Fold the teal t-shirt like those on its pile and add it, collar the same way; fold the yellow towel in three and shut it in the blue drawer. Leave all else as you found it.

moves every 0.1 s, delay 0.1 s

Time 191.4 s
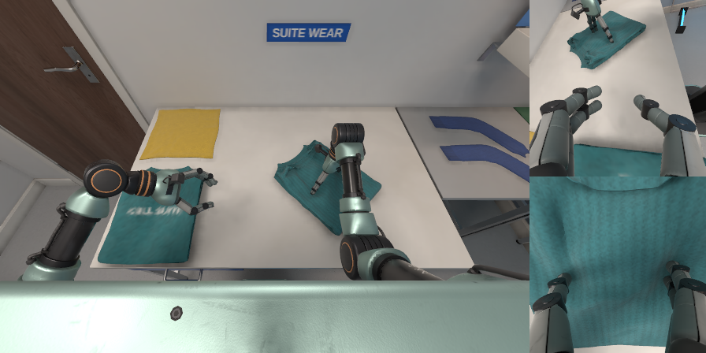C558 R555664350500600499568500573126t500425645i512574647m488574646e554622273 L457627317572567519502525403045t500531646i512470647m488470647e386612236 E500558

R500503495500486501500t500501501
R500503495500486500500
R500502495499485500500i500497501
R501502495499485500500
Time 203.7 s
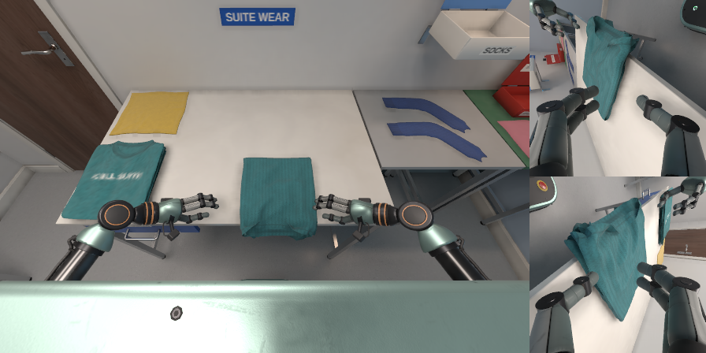C558 R541649313424557531448418522053t500464645i512535646m488535646e605607221 L452648314576557531447582479052t500535645i512466647m488466647e382608223 E500558

B481475500
B489486500
B496494500
hold
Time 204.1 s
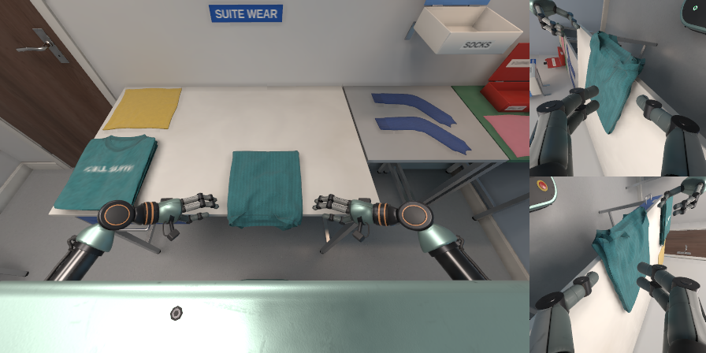C558 R541649313424557531448418522053t500464645i512535646m488535646e607607220 L452648314576557531447582479052t500535645i512466647m488466647e384608221 E500558

hold
hold
hold
hold
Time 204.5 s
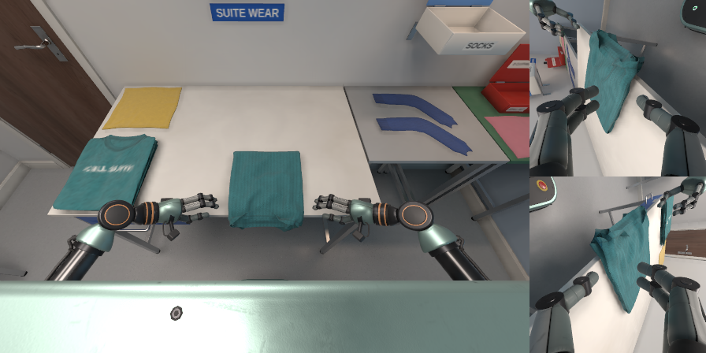C558 R542649312424557530447418522053t500464645i512535646m488535646e609606219 L452648314576557530447582478052t500535645i512466647m488466647e385608220 E500558

R500502499 L500502499
R499509500e500509500 L499509500e500509500
R499517500e501518500 L499517500e499518500
R500523499e500523500 L500523499e501524500
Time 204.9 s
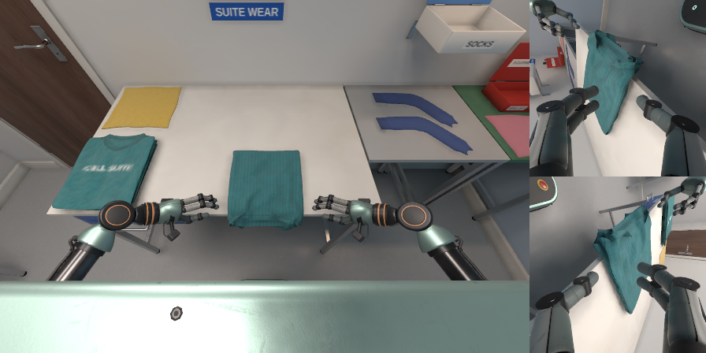C558 R542649313424557531447418522053t500464645i512535646m488535646e608607219 L452649314576557530447582478052t500535645i512466647m488466647e385609220 E500558

R500525499e496524499 L501525499e504524499
R500524499e497524499 L500524499e504524499
R500521500e500521500 L500521499e500522500
R500516500e504518501 L500516500e496518501
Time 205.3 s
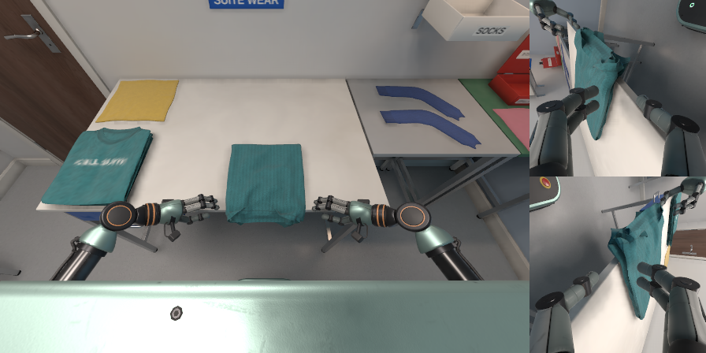C558 R542651313424557531447418522053t500464645i512535646m488535646e607607218 L452650314576557530447582479052t500535645i512466647m488466647e386608220 E500558

R500509499e506512502 L500510500e494512502
hold
L500499499
hold
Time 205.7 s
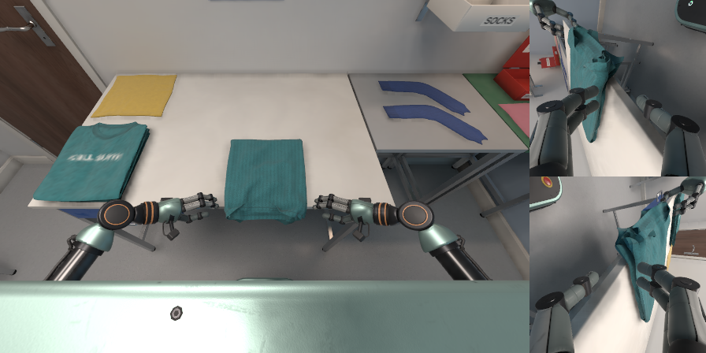C558 R542648312424557530447418522053t500464645i512535646m488535646e609606219 L452648314576557530447582479052t500535645i512466647m488466647e385608220 E500558

hold
hold
R499500500500499501500t500499500i500501500m500501500 L502500499500501499500t500502500i500498500m500498500
R497500501t500498500i500502500m500502500 L503500500t500503500i500497500m500497500
R496500501501498502500 L505500501501502498500
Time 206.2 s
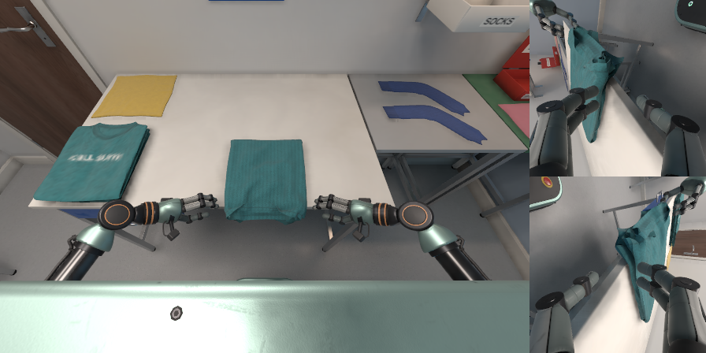C558 R542649312423557530448418522053t500464645i512535646m488535646e608607219 L453648314577557530447582479053t500536645i512466647m488466647e385609220 E500558

R495500501501498503500t500497500i500503500m500503500 L506501500501503497500t500503500i500497500m500497500
R494500501501498503500t500498500i500502500 L506501500501503497500
R493500501501497503500t500498500i500502500m500503500 L506501501501503497500t500502500i500498500m500498500
R492500501502497503500 L508501501502503497500
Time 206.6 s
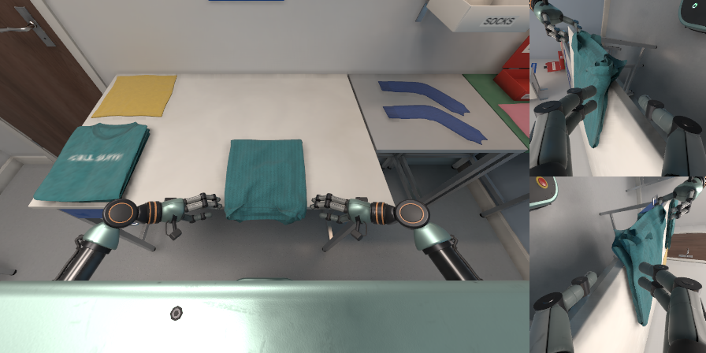C558 R539649313420553528451415519059t500461645i512538646m488537646e603611220 L455649314580553527450585482060t500539645i512462647m488462647e391613221 E500558

R492500501502497503500t500498500i500502500m500502500 L509501501502503496500t500502500i500498500m500498500
R491500501501496504500 L510500501501504496500
R491500501501496504500t500498500i500503500m500502500 L509500500501504496500t500502500i500497500m500498500
R490500501502497504500t500498500 L510500501502504496500i500498500m500498500
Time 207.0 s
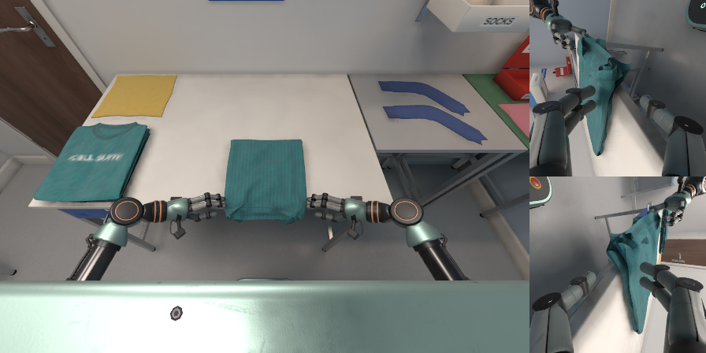C558 R536649314416548525454413515062t500460645i512539646m488539646e599615221 L459649315584549525453587486062t500540645i512461647m488461647e395617222 E500558

R489500501502497504500 L510500501502504496500
R489500500 L511500500
R489499500 L511499500
R489499500 L510499500
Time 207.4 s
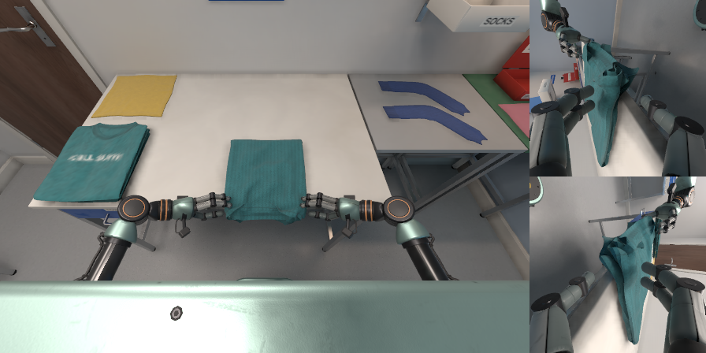C558 R531649314413544523458410511065t500458645i512541646m488540646e593619222 L464649315587544521458590490065t500542645i512459647m488459647e402620224 E500558

R489499500 L510499499
R490499500 L510499499
R490499500 L509499499
R491499500 L509499500
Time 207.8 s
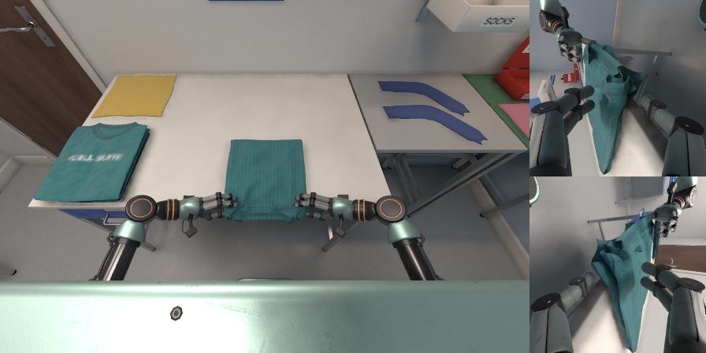C558 R526649315413544523458410511065t500458645i512541646m488540646e585623223 L469649315587544521457590490065t500542645i512459647m488459647e409623224 E500558

R492499499 L507499500
R493499499 L506499499
R495500499 L505500499
hold
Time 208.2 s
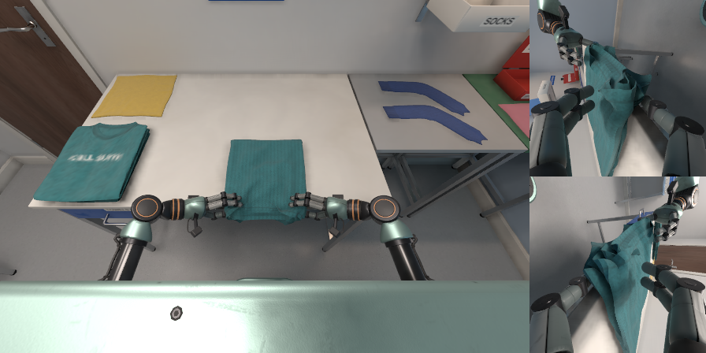C558 R522649315413544523458410511065t500458645i512541646m488540646e581624223 L472649315587544521457590490065t500542645i512459647m488459647e413625224 E500558

R499499499
hold
hold
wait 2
Rt500503500i500498500m500498500 Lt500497500i500502500m500502500
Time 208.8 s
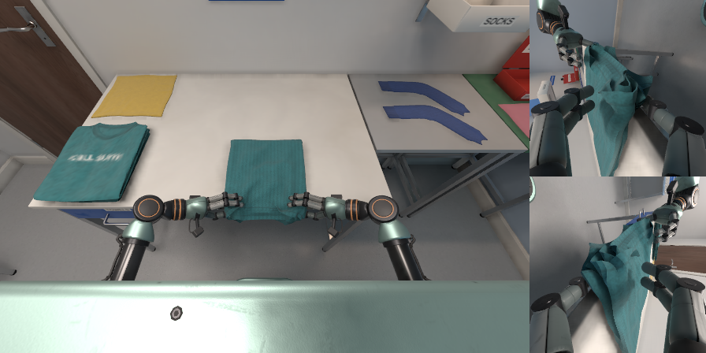C558 R522649315413544523458410511065t500458645i512541646m488540646e581624223 L472649315587544521457590490065t500542645i512459647m488459647e413625224 E500558

Rt500509499i500493500m500493500 L500499499t500491499i500507499m500507499
Rt500504500i500497500m500497500 Lt500496500i500503500m500503500
Rt500499500i500499500m500500501 Lt500501500i500501500m500501500
Rt500499500i500499500m500499500 L500499499t500501501i500501501m500501501
Rm500499500 Lm500501500
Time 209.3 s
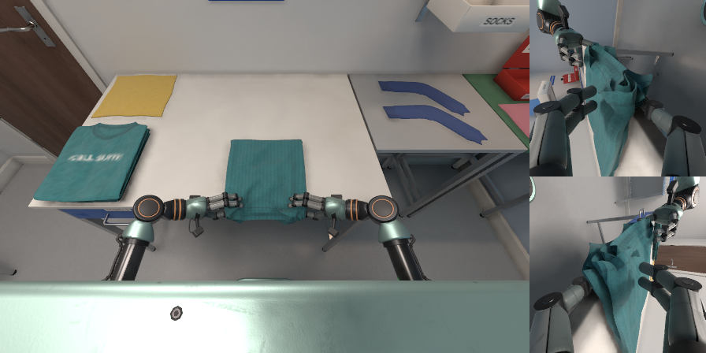C558 R522649315413544523458410511058t500462645i512537646m488537647e581624223 L472649315587544521457590490058t500538645i512463646m488463646e413625224 E500558

Rt500502500 Lt500498500i500501500
Rt500508499i500494499m500494499 Lt500491499i500506499m500506499
R500499498500499500500t500502500i500498500m500498500 L500499499t500497500i500503500m500502500
Rt500509499i500493499m500492499 Lt500489498i500509499m500508499
R500499499500500500500t500501501i500498501m500498501 Lt500483496i500514498m500514498
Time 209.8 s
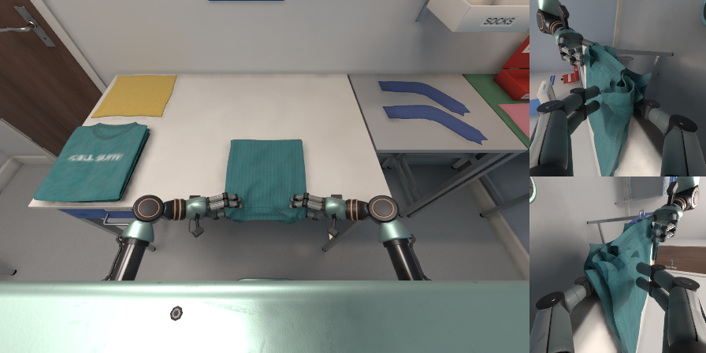C558 R522649315413544522458410511050t500467645i512533646m488533646e581624223 L472649315587544521457590490048t500532645i512467646m488467646e413625224 E500558

Rt500504500i500497500m500497500 Lt500481495i500516497m500516497
Rt500498501i500500501m500500501 Lt500489497i500511498m500511498
L500499499t500496500i500506500m500506500
Rt500501500i500499500m500499500 Lt500501502i500501501m500501501
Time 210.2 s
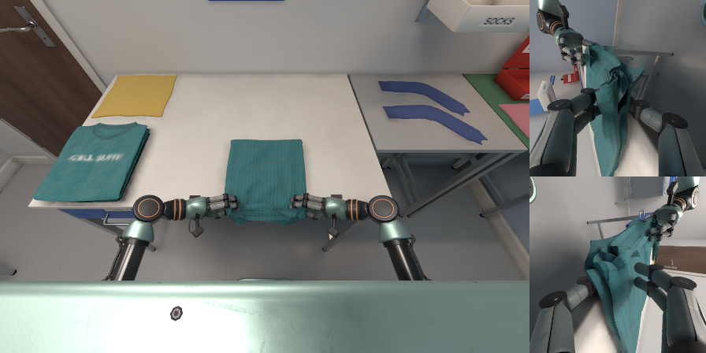C558 R522649315413544522458410511044t500469645i512531646m488530647e581624223 L472649315587544521457590490017t500515641i512482644m488481644e413625224 E500558

Rt500509499i500494499m500494499 L500499498t500506503i500496502m500496502
Rt500504499i500497499m500497499 Lt500511503i500491502m500492502
Rt500510497i500492498m500491498 Lt500512502i500490501m500491501
Rt500497501i500501501m500501501
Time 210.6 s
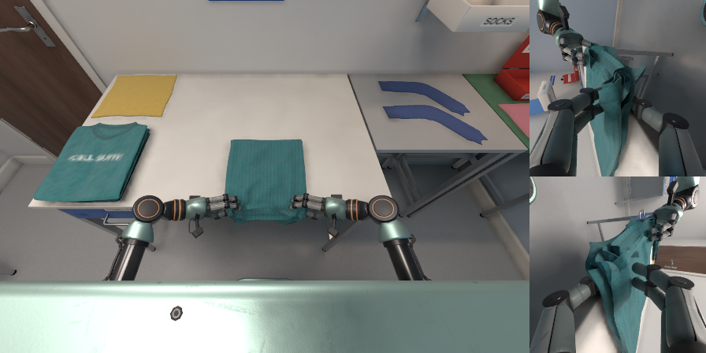C558 R522649315413544522458410511036t500474645i512527646m488527646e581624223 L472649315587544521457590490029t500523645i512477646m488477646e413625223 E500558

Rm500502501
Rt500494502
hold
R501499499t500503499i500497499m500497499 Lt500497500i500502500m500502500
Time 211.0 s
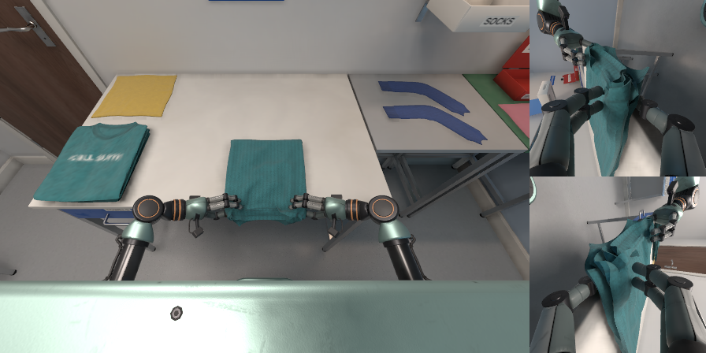C558 R522649315413544522458410511039t500471646i512528647m488527647e581624223 L472649315587544521457590490040t500529645i512472646m488472646e413625223 E500558

Rt500510497i500492498m500492498 Lt500489497i500508498m500508498
R500499499t500517495i500488497m500487497 Lt500482495i500514497m500514497
Rt500517495i500487497m500487497 Lt500482494i500515496m500514496
Rt500514496i500488497m500488497 Lt500486495i500512497m500512497
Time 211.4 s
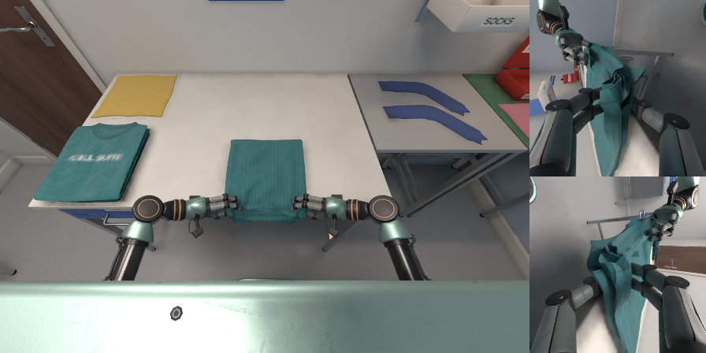C558 R522649315413544522458410511019t500483642i512520645m488519645e581624223 L472649315587544521457590490019t500517642i512481644m488481644e413625223 E500558

R500499499t500506499i500493499m500494499 Lt500494499i500507499m500507499
R500499498t500502501i500497500m500496500 L500499499t500498500i500504500m500504500
Rt500499502i500499501m500498501 Lt500500502i500502501m500502501
Rt500502501i500497500m500496500 Lt500494499i500506499m500506499
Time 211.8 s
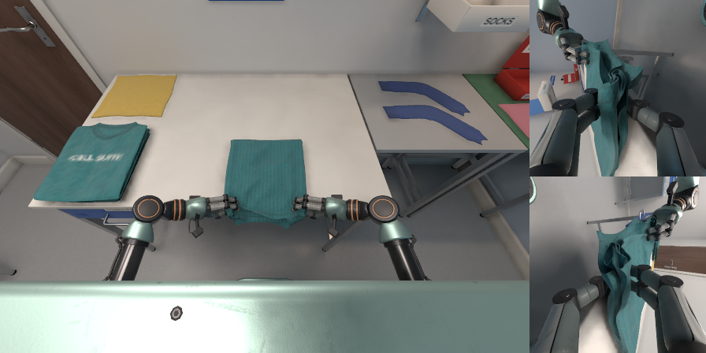C558 R522649314413544522458410511008t500489642i512514644m488514645e581624222 L472649315587544521457590490010t500512642i512486644m488485644e413625223 E500558

Rt500501501i500497500 Lt500492498i500507498m500508498
R500499499t500507498i500493498m500492498 L500499498t500488496i500510497m500511497
Rt500510496i500491497m500490497 L500499498500501500500t500488495i500511496m500511496
Rt500513494i500489496m500488495 Lt500488495m500512496
R500499499t500513494i500488496m500487495 Lt500487495i500512496
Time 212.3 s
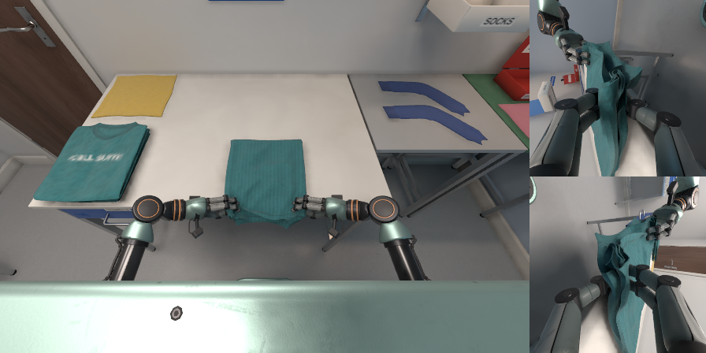C558 R522649314413544522458410511006t500490643i512513645m488513646e581624222 L472649315587544521457590490007t500511643i512487645m488487645e413625223 E500558

hold
Lt500487494
R500499498t500513494 Li500513495m500513495
Rm500487495 Lt500486493
L500499498
R500499499500499500500i500488495
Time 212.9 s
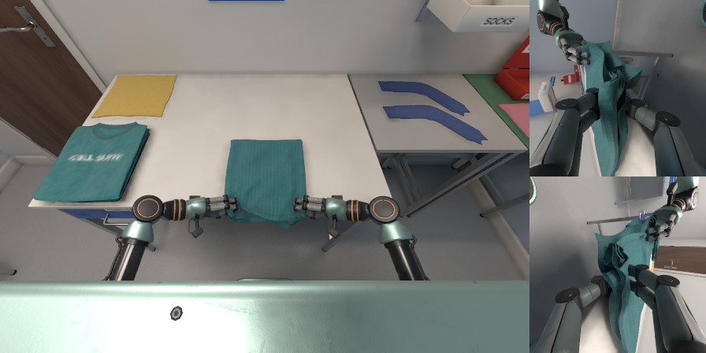C558 R522649314413544522458410511005t500490643i512512645m488513646e582624222 L472649314587544521457590490007t500511643i512487646m488487646e412625223 E500558

L500499499
hold
hold
hold
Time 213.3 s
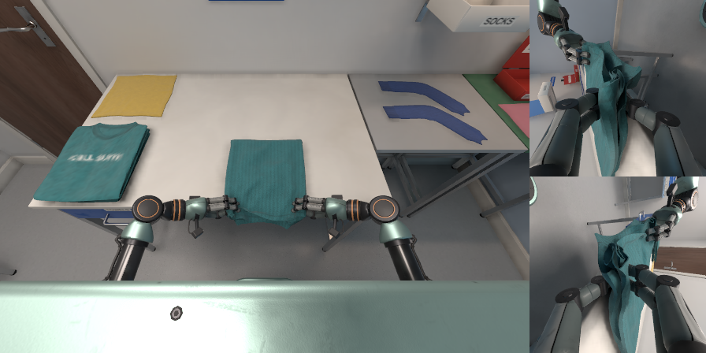C558 R522649314413544522458410511005t500490643i512512645m488513646e582624222 L472649314587544521457590490007t500511643i512487646m488487646e412625223 E500558

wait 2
R501497500498501500500 L500498499497499499500
R501495500495503501500 L500496500495498499500
R500494500493503502500 L500494500494497498500
R500493500492503502500 L499492500493497498500
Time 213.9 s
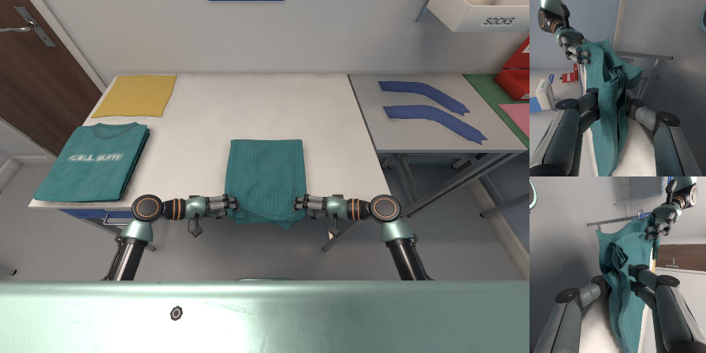C558 R522647314413544522459410516005t500490643i512512645m488513646e582624222 L472648314588544520459590485007t500511643i512487646m488487646e412625224 E500558

R501492500492504502500 L499491500491496498500
R501491500491504503500 L500491501491496498500
R501490501490505503500 L500490501490496497500
R501489502489505503500 L499489502489495496500m500513495
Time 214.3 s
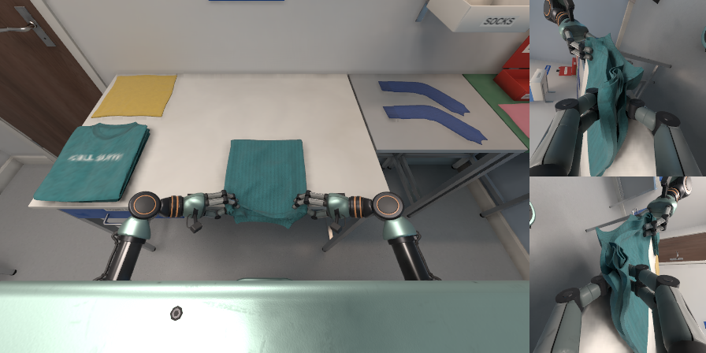C558 R523644315412544521464412532005t500490643i512512645m488513646e584623224 L472644315588543519464588469007t500511643i512487646m488487646e410624225 E500558

R501488502488505503500 L499488502488494497500
R500487501488505504500 L499487501487495497500
R500486501487506504500 L500486502487495496500
R501485502487506504500 L500486502487494496500
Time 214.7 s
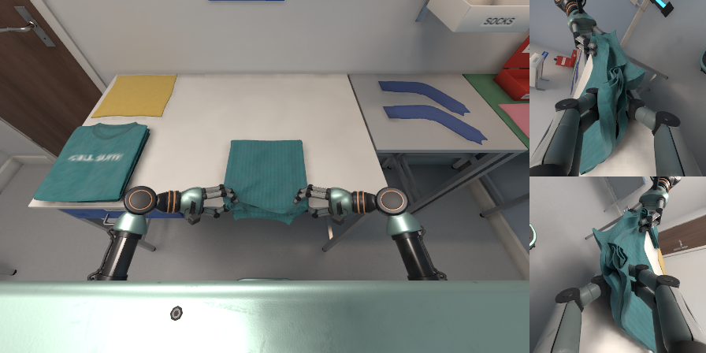C558 R523638316412543520472419551005t500490643i512512645m488513646e587623226 L472638316589542518471581449006t500511643i512487646m488487646e408624228 E500558

R500485503487505504500 L500485502487495496500
R500484503487504504500 L500483503487496496500
R500483504487504504500 L499483504487496496500
R500481505487505504500 L499482505487495496500
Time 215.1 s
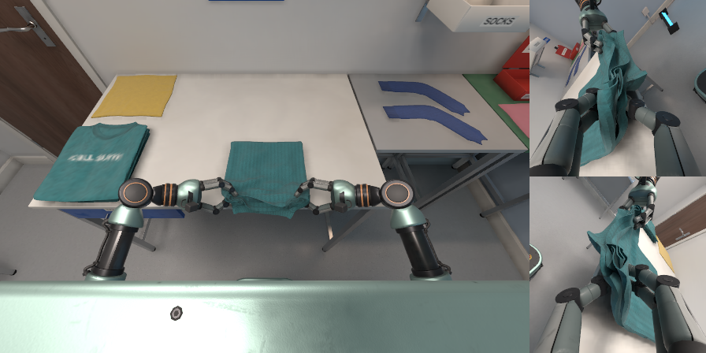C558 R523632317411541518481429568005t500490643i512512645m488513646e589622230 L472632318590541516480571432006t500511643i512487646m488487646e406624232 E500558

R500481505487505504500 L500481505487495496500
R500480505487504504500 L500480505486496496500
R500479505486504504500 L500479505486496496500
R500478506486505504500 L500478506486495496500
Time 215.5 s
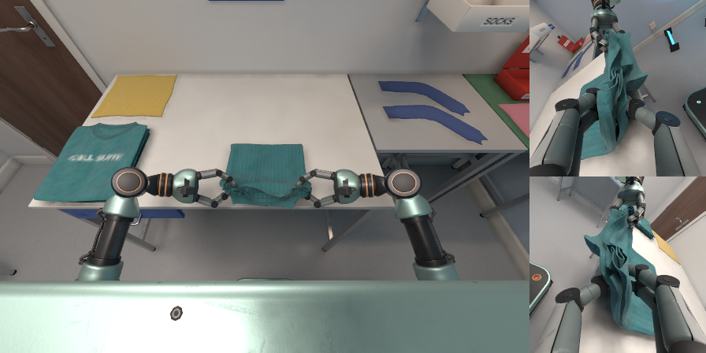C558 R523624320409539516489441580005t500490643i512512645m488513646e591622234 L472625320591539514487558420006t500511643i512487646m488488646e404623236 E500558

R500478506486505504500 L500478506486495496500
R500478506486505505500 L500478506486495496500
R501477507486505504500 L500477507486496496500
R501477507487504504500 L500477507487496496500
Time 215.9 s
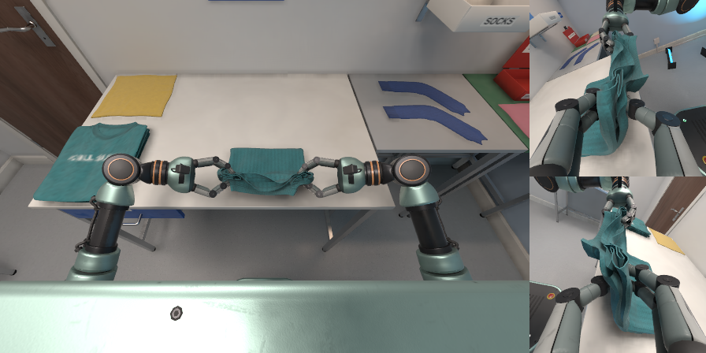C558 R523614323408537514499462593005t500490643i512512645m488513646e593620242 L472614324592537512497538407006t500511643i512487646m488488646e402622244 E500558

R500477507488503504500 L500477508488497496500
R500476508489502504500 L500475508489498496500
R500476509490502503500 L499476508490498497500
R500475508490502503500 L499475508490498497500
